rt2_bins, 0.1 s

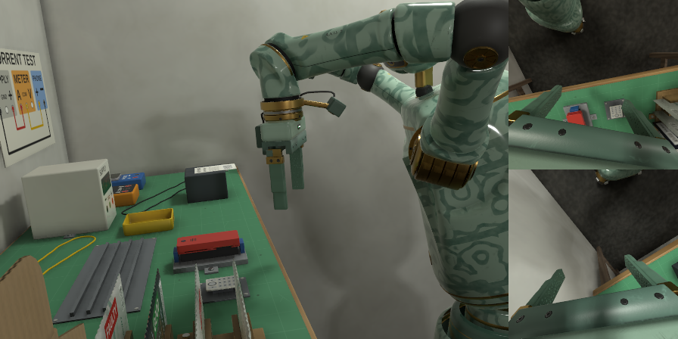R 579 -384 167, 0 0 -100, 0 100 0, 110. L 390 415 132, 0 0 -100, 0 100 0, 110. Base. Camera 189 1171 338, 32 -93 -20, -95 -30 -10

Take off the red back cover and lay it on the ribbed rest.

0 128 128 128 128 128 128 0 128 128 128 128 128 128 0 132 145 116
